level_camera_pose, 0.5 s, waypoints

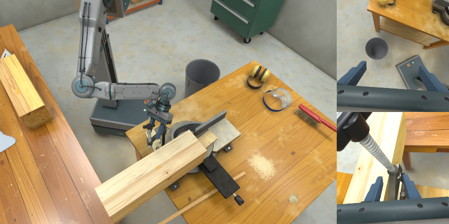R -32 957 535, -28 75 -60, -76 21 61, 42. L 181 640 1568, 22 92 -34, -66 -11 -75, 110. Camera 1962, 3 82 57, 100 -4 0
R492739384472575440424521561042 L545660642522592466434489425110

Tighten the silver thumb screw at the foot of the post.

R488736395483570431404506529042 L545660642522591466434489425110
